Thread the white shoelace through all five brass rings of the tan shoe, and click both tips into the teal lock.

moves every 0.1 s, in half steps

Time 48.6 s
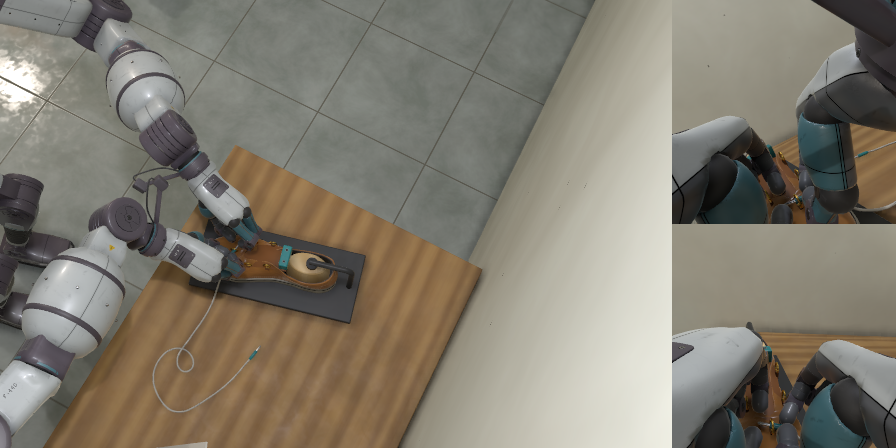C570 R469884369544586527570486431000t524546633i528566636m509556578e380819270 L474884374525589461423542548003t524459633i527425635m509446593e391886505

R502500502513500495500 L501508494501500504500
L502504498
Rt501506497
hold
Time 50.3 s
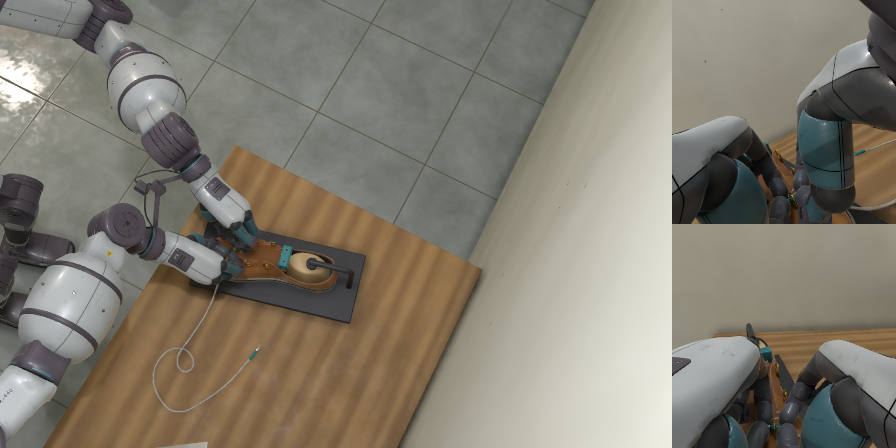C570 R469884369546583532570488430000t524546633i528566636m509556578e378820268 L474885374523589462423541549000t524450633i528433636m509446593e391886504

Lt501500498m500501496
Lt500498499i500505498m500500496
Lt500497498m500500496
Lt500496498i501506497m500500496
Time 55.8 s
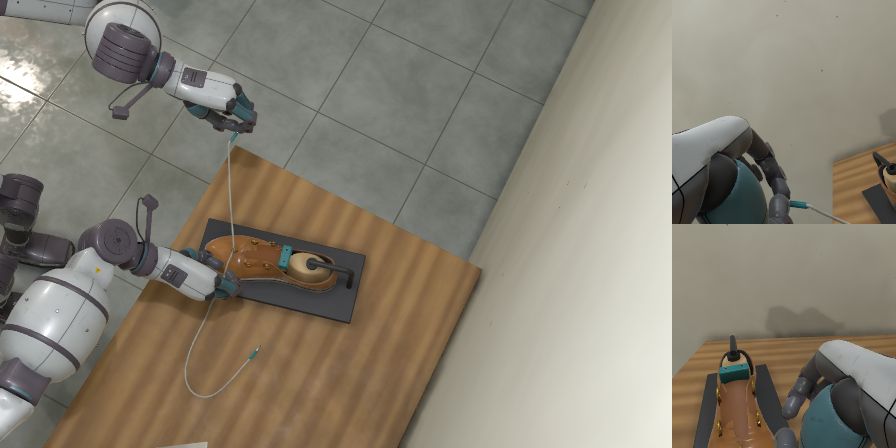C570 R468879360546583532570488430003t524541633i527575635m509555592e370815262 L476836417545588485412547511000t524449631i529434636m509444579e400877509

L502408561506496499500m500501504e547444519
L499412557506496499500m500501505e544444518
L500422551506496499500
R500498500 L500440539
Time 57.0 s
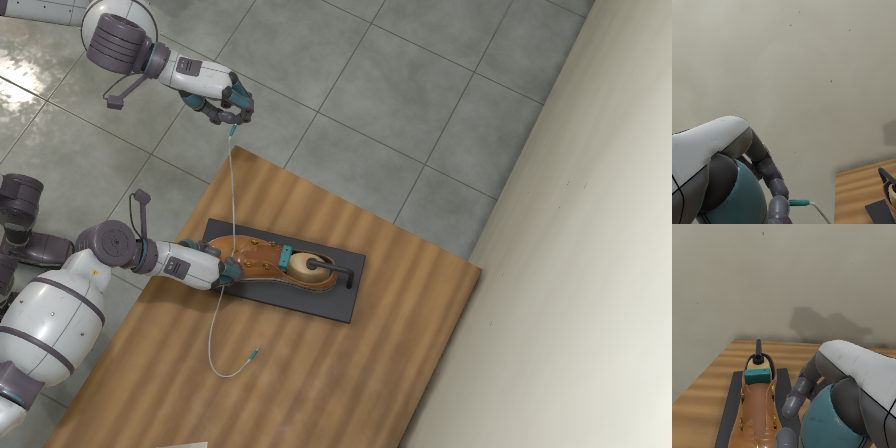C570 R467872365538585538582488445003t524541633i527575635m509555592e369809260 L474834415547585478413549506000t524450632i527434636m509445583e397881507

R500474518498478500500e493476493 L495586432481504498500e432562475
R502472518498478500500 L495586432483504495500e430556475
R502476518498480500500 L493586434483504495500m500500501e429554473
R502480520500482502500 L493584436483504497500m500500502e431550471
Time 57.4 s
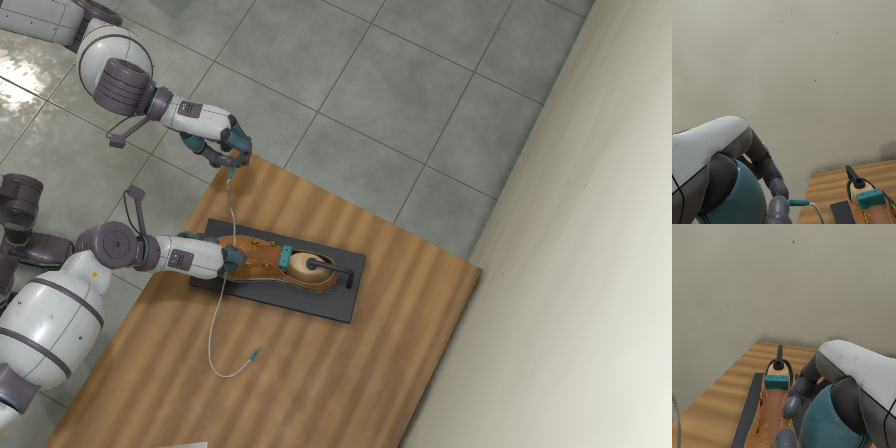C570 R467867369531586541590487458003t524541633i527575635m509555592e368804259 L473851400548581467414551502000t524450632i527434636m509446584e384892501

R502488522500488502500 L494576438485504499500e441544469
R505496524500492500500 L493568444487502498500e447534472
R505502524 L493556453491502498500e460526475
R505504524 L493542463
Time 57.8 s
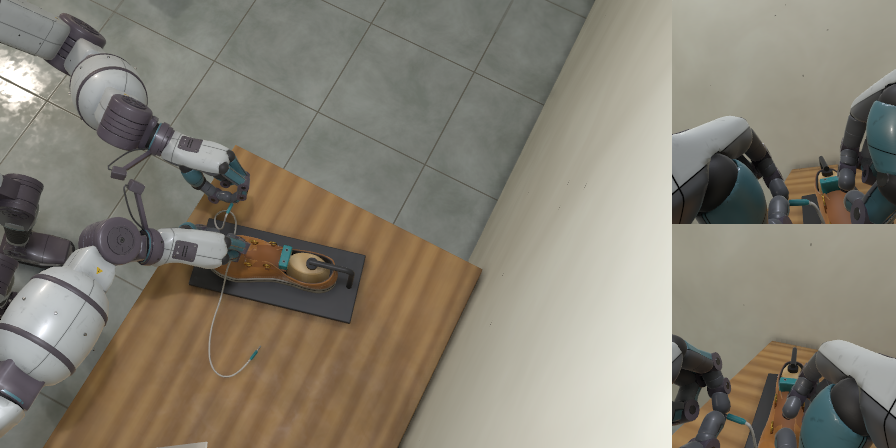C570 R468866373528586543592487464003t524541633i527575635m509555592e371803260 L472865389548578459415552499000t524450632i527434636m509446585e373899495

R504504520 L495528474
R503502514 L497516484m500500499
L498508492m500500498
Lm500500497
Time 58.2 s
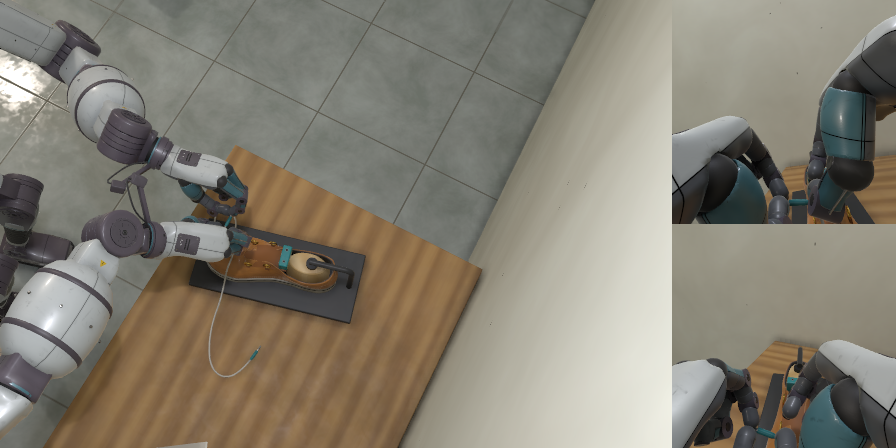C570 R468866376528586543592488464003t524541633i527575635m509555592e373804262 L471869385548577458415553499000t524450632i527434636m509445584e371901492

R500500500
hold
hold
R501502504500500502500 L500502502494496499500
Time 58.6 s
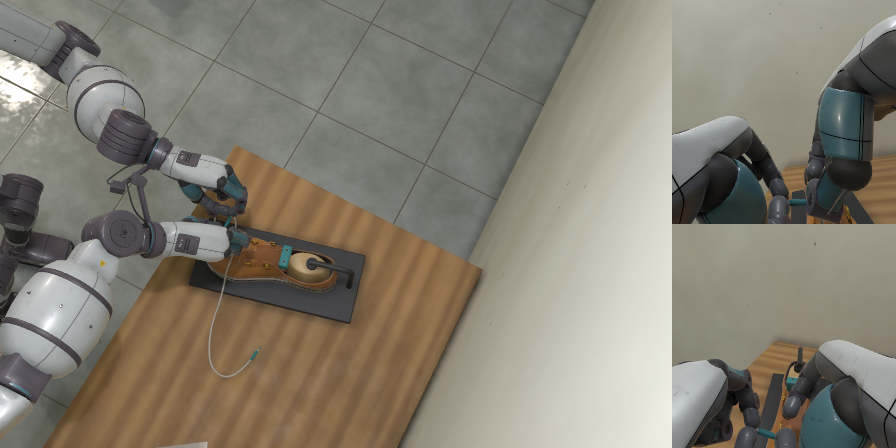C570 R468866376528586543592488464003t524541633i527575635m509555592e373804262 L471869385548577458415553499000t524450632i527434636m509446582e371901492

R503504505503500505500 L498502502486494501500
R504506509504498507500 L498504502476490501500
R506506511505498507500 L499500504473488499500
R507508513 L498502502478490500500
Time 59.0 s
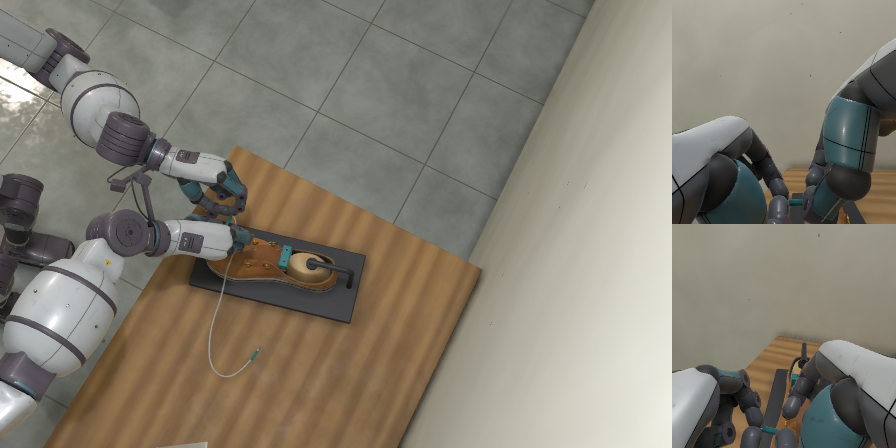C570 R469867378524586545593492465003t524541633i527575635m509555592e374804263 L471869385550571451415551487000t524450632i527434636m509446582e363905488

R506508511503500504500 L500500500485494499500
R502506510
R502504508 L500502502498498498500
hold
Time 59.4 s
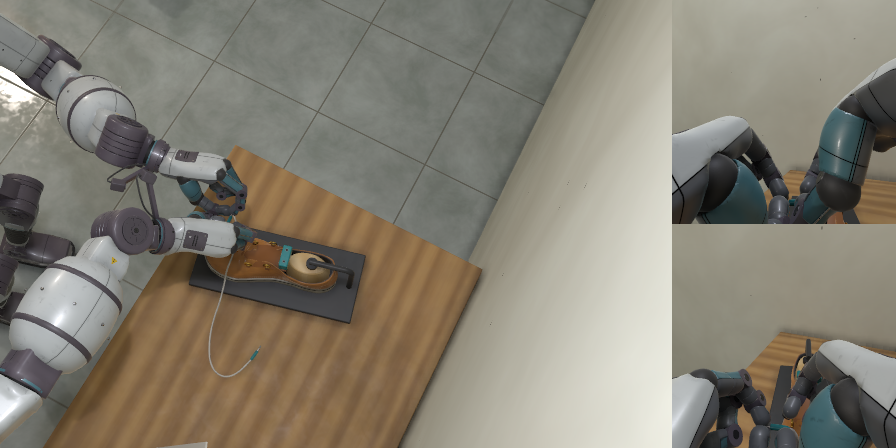C570 R469869380523586546593494464003t524541633i527575635m509555592e376805264 L471869385552568448416551481000t524450632i527434636m509446582e359907486

hold
hold
Rt500503500i500497500
Rt500504500i500496500
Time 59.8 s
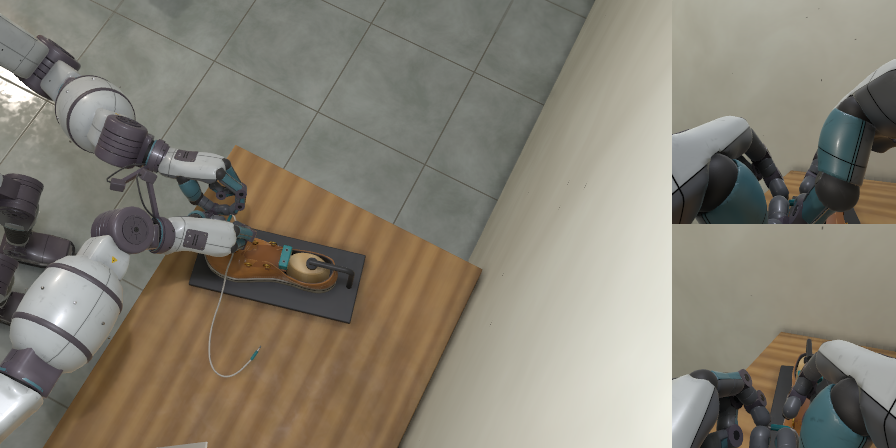C570 R469869380523586546593494464003t524542633i527574635m509555592e376805264 L471869385552567448416551481000t524450632i527434636m509446582e359907486

Rt500504500i501496500
Rt500504500i501495500
Rt500504500
Rt500504500i500498500
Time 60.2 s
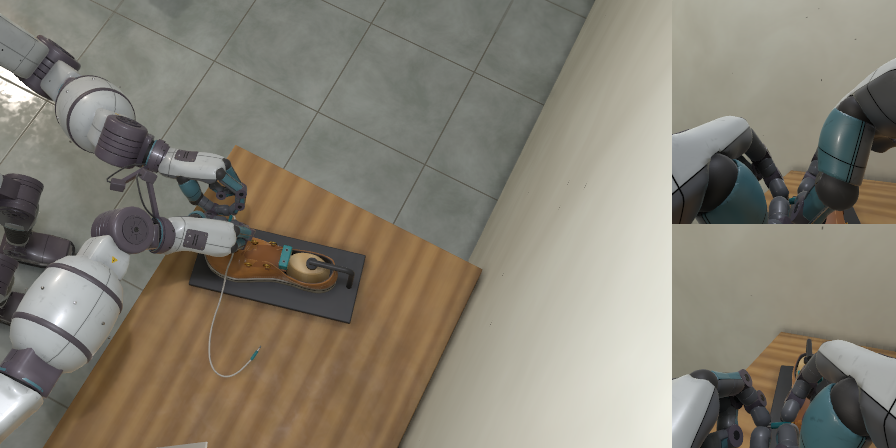C570 R469869380523586546593494464000t524546634i528569636m509555592e376805264 L471869385552567448416551481000t524451632i528434636m509446582e359907486

Rt500502498i500498498
Rt501504496i501495496m500500496
Rt501509495i502490495
Rm500500496
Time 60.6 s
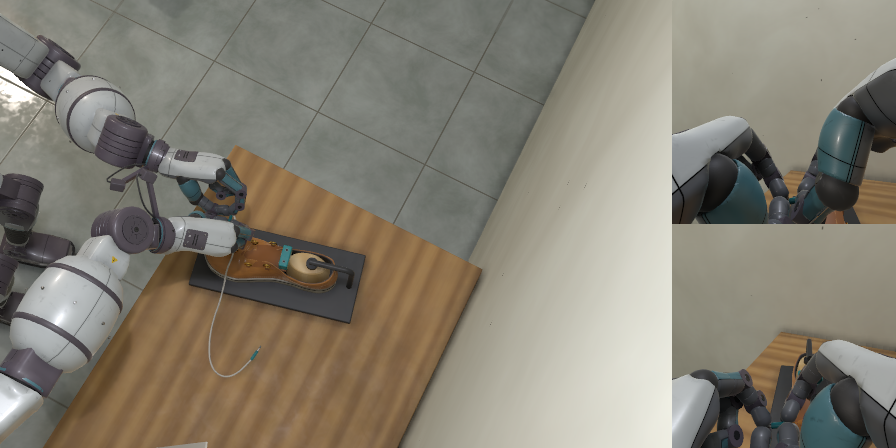C570 R469869380523586546593494464000t524547633i528568634m509555589e376805264 L471869385552567448416551481000t524451632i528434636m509446582e359907486

Ri501492497m500500496 Lt500498499i500502499
Rm500500496 Lt501500500i500501500
Rm500500496 Lt500501500i500499500
Rm500500496 Lm500500501
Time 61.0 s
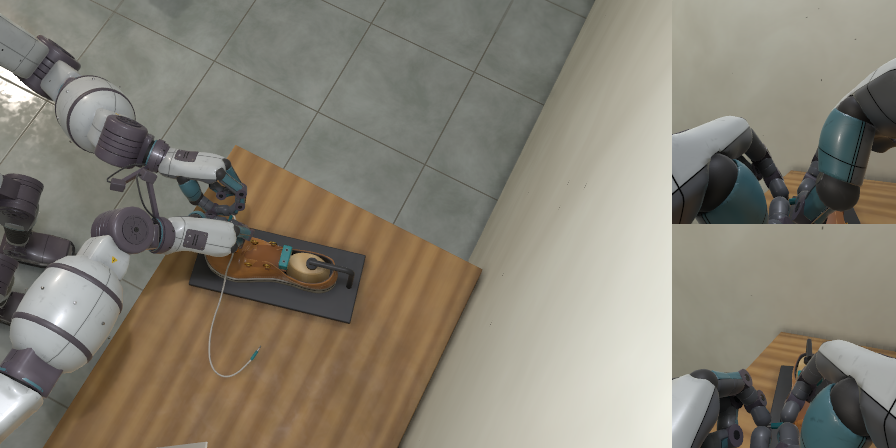C570 R469869380523586546593494464000t524547633i528567635m509555585e376805264 L471869385552567448416551481000t524451632i527434637m509446582e359907486

Lt500505500i499494499m500500505
Rm500500496 Lt500508501i499492499m500500507
Li499493499m499500507
Lt500503501m499500505
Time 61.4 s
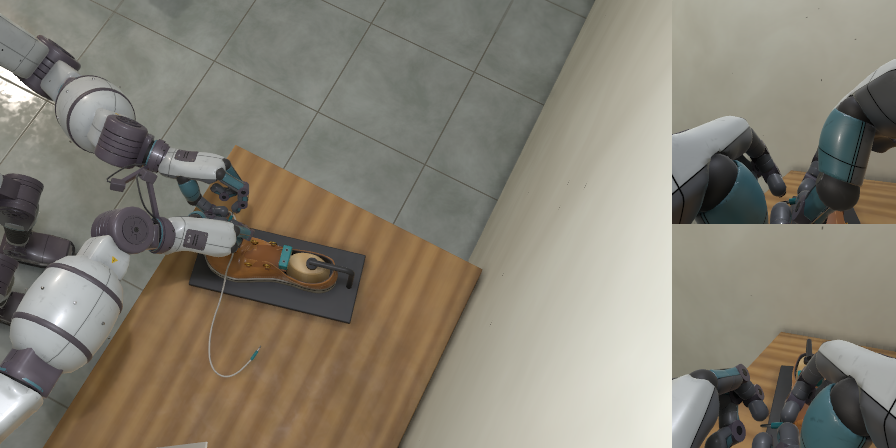C570 R469869380523586546593494464000t524547633i528567635m509555580e376805264 L471869385552567448416551481002t524458633i527426635m509446589e359907486

hold
Lm500500502
L500500502
R499498496 L501500506e506496511
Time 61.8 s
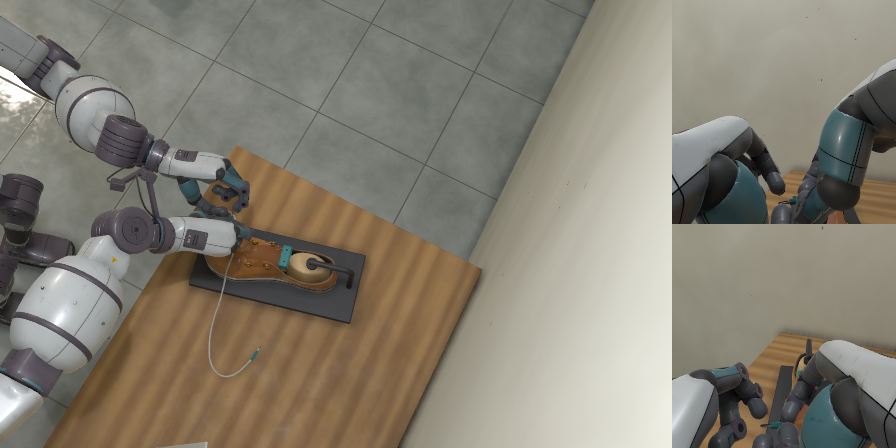C570 R469869380523586546593494464000t524547633i528567635m509555579e376805264 L471869385552567448416551481003t524459634i526425635m508446592e359907486

R500498492496500501500 L506500511500502500500
R505496485490500502500e504478501 L513502514499506496500
R513500481482502504500e518470511 L521508512496514493500
R522504477473504505500 L528516507493522487500
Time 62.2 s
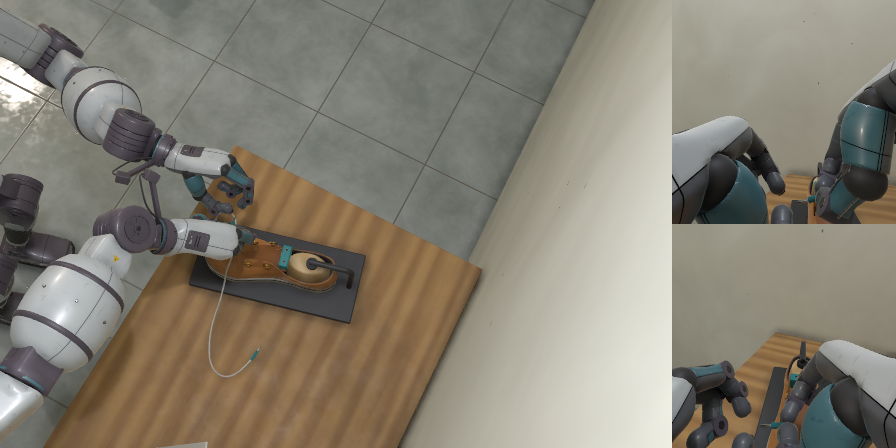C570 R471869377522589539593493464000t524547633i528567635m509555579e377802264 L474870387551565444417553486003t524459634i526425635m508446592e361905492

R528510476465504507500 L535520499493526485500
R534506475460504506500 L538520495493528483500
R530512476461504508500e552466545 L535520491493526485500
R526516477463504507500e550468545 L526522489493522487500
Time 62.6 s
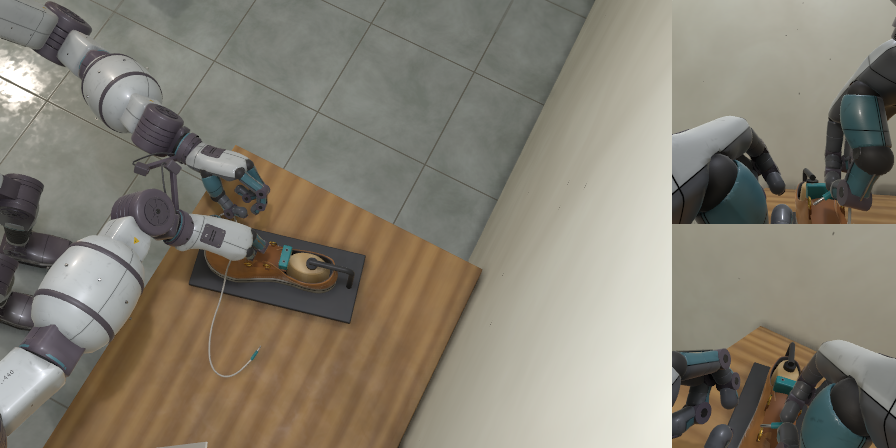C570 R477871371519597514593488464000t524547633i528567635m509555579e386796271 L481874385547557433421562497003t524459634i526425635m508446593e365900504

R521518482469504506500 L519520484
R514524489480502502500 L513522481497506496500
R507524495490500500500 L508516480
R501522496496500501500 L503514485
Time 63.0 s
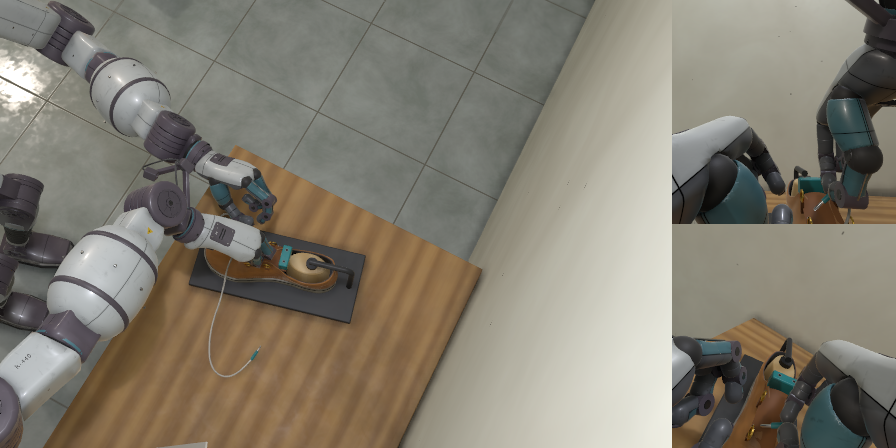C570 R479876368517598502592485465000t524547633i528567635m509555579e392794277 L483878382546555430423564500003t524459634i526425635m508446593e367900504

R500514500 L502508491
L502504498
hold
hold
R500500498
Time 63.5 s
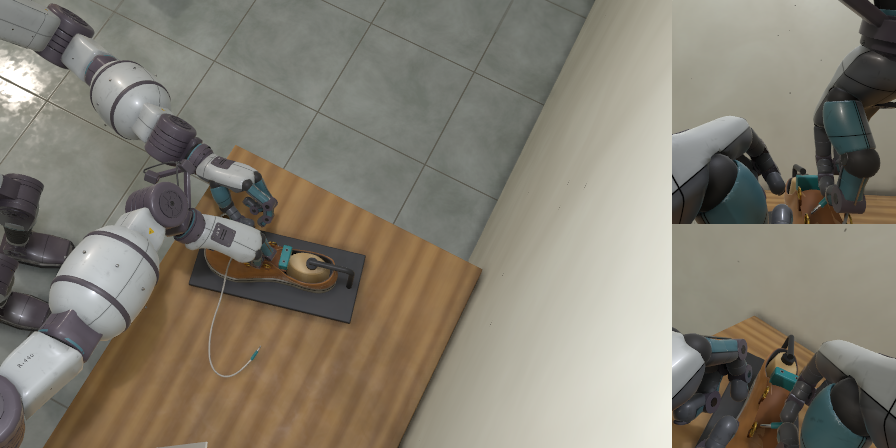C570 R479877368517599502592485465000t524547633i528567635m509555579e392795277 L483878381546555430423564500003t524459634i526425635m508446593e367900502

hold
hold
hold
R498504500505502497500
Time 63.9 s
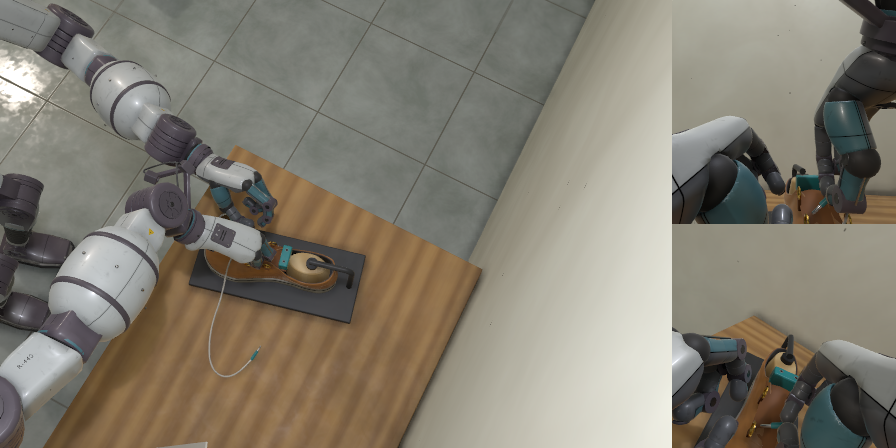C570 R479877368517599502592485465000t524547633i528567635m509555579e392795277 L483878381546555430423564500003t524459634i526425635m508446593e367900502

R496510499509502494500
R494514499511502492500
R496512501511502492500e487514488 L500500500500500502500
R499510506 L500500500503500504500
